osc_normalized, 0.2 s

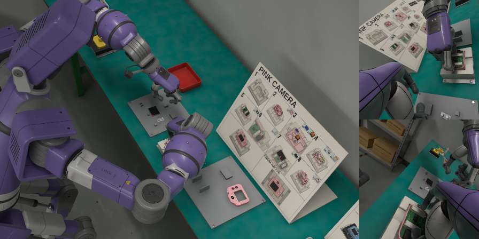R 477 -167 43, -2 0 -100, 0 100 0, 25, tips 17 20 107, 17 74 108, 7 45 63, -10 43 56. L 514 -22 94, 0 0 -100, -67 74 0, 11, tips 18 -29 107, 17 -65 107, 7 -43 74, -10 -40 66. Base. Camera -6 -1117 1437, 30 57 -76, 89 -46 0

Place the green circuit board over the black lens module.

[0.000, 0.000, 0.000, 0.000, 0.000, 0.000, 0.45, 0.001, -0.031, 0.006, 0.000, 0.031, 0.006, 0.000, 0.000, 0.000, 0.000, -0.011, 0.000, 0.000, 0.000, 0.000, 0.000, 0.000, 0.000, 0.78, 0.000, 0.000, 0.000, 0.000, 0.000, 0.000, 0.000, 0.000, 0.000, 0.000, 0.000, 0.000, 0.000, 0.000, 0.000]
